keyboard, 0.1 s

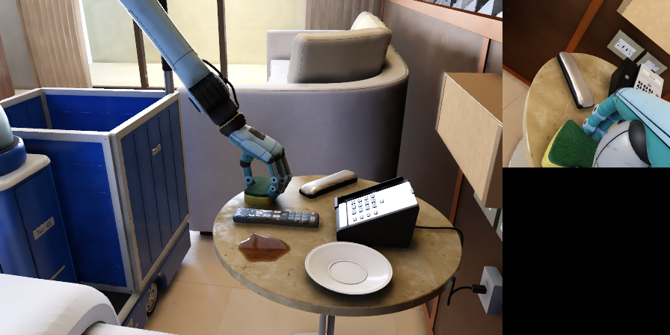R 24 447 912, 0 100 0, 98 0 -21, 37, tips 19 26 147, 25 80 149, 4 81 149, -15 79 145, -33 79 130. Camera 1013, -1 40 92, 100 2 0

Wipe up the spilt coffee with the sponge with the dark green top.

> r12 s5 x12 thumb 0 -2 1 ring 1 -1 -1
